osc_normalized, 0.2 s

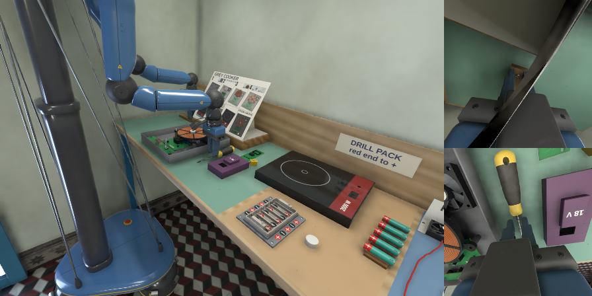R 351 -318 886, 6 0 -100, -1 -100 0, 18. L 550 153 885, 0 0 -100, -98 -18 0, 18. Base. Camera -184 -947 1295, 61 66 -43, 75 -65 7

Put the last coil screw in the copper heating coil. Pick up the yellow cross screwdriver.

[0.007, 0.002, -0.089, 0.000, 0.000, 0.000, 0.61, 0.001, -0.003, -0.041, 0.000, 0.000, 0.000, 0.63, 0.000, 0.000, 0.000]
